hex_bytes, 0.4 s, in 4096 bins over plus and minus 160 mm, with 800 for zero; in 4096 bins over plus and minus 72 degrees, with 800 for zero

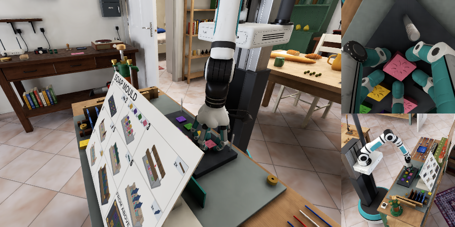R 132 394 459, 0 100 -1, -97 0 -25, 43, tips 0 -30 146, 29 -10 146, 18 24 146, -17 24 146, -28 -9 146. Base. Camera 441, 0 52 86, 100 0 0

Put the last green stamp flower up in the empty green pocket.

7FF80B74E800800800C358008438057BF8188017D17CA8068257CB7FE82D80B80A800800800
